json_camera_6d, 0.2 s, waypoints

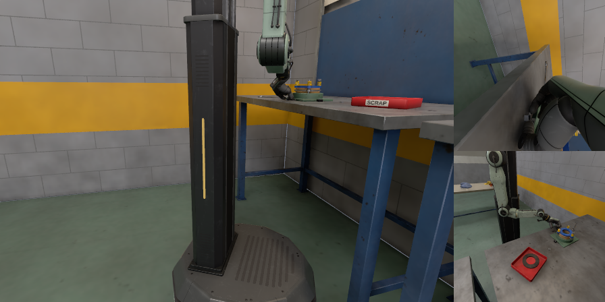R 330 -278 1363, 61 65 45, -37 -27 89, 8, tips 22 37 128, 23 76 130, 7 53 90, -14 49 80. Base. Camera 942, 1 -97 -26
{"arm": {"position": [0.330, -0.278, 1.363], "rotation": [-0.699, 0.710, -0.082, -0.374, -0.266, 0.888], "gripper": 0.008, "thumb": [0.022, 0.037, 0.128], "index": [0.023, 0.076, 0.130], "middle": [0.007, 0.053, 0.090], "ring": [-0.014, 0.049, 0.080]}, "base": [0.000, 0.000, 0.000]}

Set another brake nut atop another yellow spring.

{"arm": {"position": [0.331, -0.276, 1.363], "rotation": [-0.702, 0.707, -0.087, -0.375, -0.264, 0.888], "gripper": 0.005, "thumb": [0.023, 0.038, 0.128], "index": [0.024, 0.071, 0.130], "middle": [0.007, 0.053, 0.089], "ring": [-0.014, 0.049, 0.079]}, "base": [0.000, 0.000, -0.001]}
